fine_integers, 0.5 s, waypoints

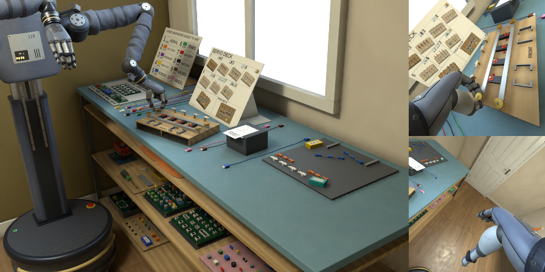R 435 73 1168, 0 0 -100, 100 0 0, 96, tips 15 -12 123, 21 106 124, 4 106 125, -13 107 122, -28 104 102. L 295 466 863, 0 0 -100, -52 -86 0, 13, tips 15 -33 124, 23 -61 125, 6 -60 125, -10 -42 56, -22 -41 51. Base. Camera 2052 -331 1544, -79 47 -40, 52 85 -5
43452,7268,116817,-22219,-22206,5,9600,1493,-1206,12305,2112,10565,12424,394,10633,12532,-1255,10668,12163,-2816,10436,10223,29471,46569,86286,-30229,8416,74,1261,1529,-3280,12438,2338,-6096,12485,616,-5985,12505,-983,-4230,5619,-2176,-4117,5131,0,0,0

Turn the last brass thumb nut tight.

43487,7267,116801,-22217,-22208,3,9600,1492,-1200,12307,2113,10562,12425,393,10631,12533,-1256,10666,12164,-2816,10434,10224,29618,46626,86359,-31222,3553,13,1953,1491,-2821,12475,2377,-6557,12529,618,-6363,12522,-992,-4248,5583,-2142,-4118,5136,0,0,1
